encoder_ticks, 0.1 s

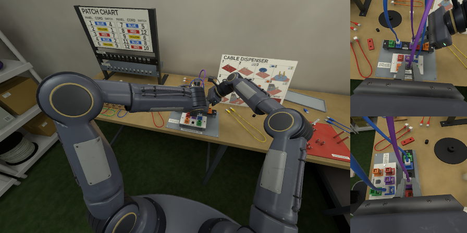R joints -2 60 20 46 3 71 -78, 648 1 82, 1 64 -76, 100 -2 0, 16. L joints -20 27 20 101 -65 50 71, 527 25 146, 62 -1 -78, -2 -100 0, 16. Torso joints 440. Base. Camera 51 18 594, 66 15 -73, 22 -97 0
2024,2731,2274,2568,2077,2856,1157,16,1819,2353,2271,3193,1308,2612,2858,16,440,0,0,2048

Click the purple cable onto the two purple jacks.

2022,2736,2268,2575,2069,2845,1155,0,1819,2354,2271,3193,1308,2612,2858,0,440,0,0,2048
